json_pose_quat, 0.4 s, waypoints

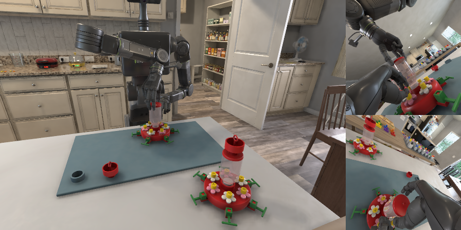R 380 -24 174, 0 1 -100, 83 -55 0, 67, tips 15 5 124, 24 87 126, 6 88 125, -10 41 59, -22 40 53. L 340 5 81, 79 -25 -56, -54 16 -83, 2, tips 16 -40 123, 24 -56 125, 6 -56 125, -10 -40 66, -21 -39 59. Base. Camera 1160 -194 462, -87 29 -39, 31 95 2
{"right": {"position": [0.380, -0.024, 0.174], "rotation": [0.003, -0.882, -0.472, -0.002], "gripper": 0.067, "thumb": [0.015, 0.005, 0.124], "index": [0.024, 0.087, 0.126], "middle": [0.006, 0.088, 0.125], "ring": [-0.010, 0.041, 0.059], "little": [-0.022, 0.040, 0.053]}, "left": {"position": [0.340, 0.005, 0.081], "rotation": [0.276, -0.526, 0.710, -0.378], "gripper": 0.002, "thumb": [0.016, -0.040, 0.123], "index": [0.024, -0.056, 0.125], "middle": [0.006, -0.056, 0.125], "ring": [-0.010, -0.040, 0.066], "little": [-0.021, -0.039, 0.059]}, "base": [0.000, 0.000, 0.000]}

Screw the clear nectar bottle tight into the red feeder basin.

{"right": {"position": [0.380, -0.025, 0.173], "rotation": [0.002, -0.566, -0.824, -0.001], "thumb": [0.015, 0.006, 0.124], "index": [0.024, 0.088, 0.125], "ring": [-0.010, 0.040, 0.065], "little": [-0.021, 0.039, 0.059]}, "left": {"position": [0.339, 0.005, 0.072], "rotation": [0.274, -0.527, 0.714, -0.370], "gripper": 0.033, "thumb": [0.013, -0.008, 0.126], "index": [0.024, -0.056, 0.126], "middle": [0.006, -0.057, 0.125], "ring": [-0.010, -0.040, 0.065], "little": [-0.021, -0.039, 0.060]}}
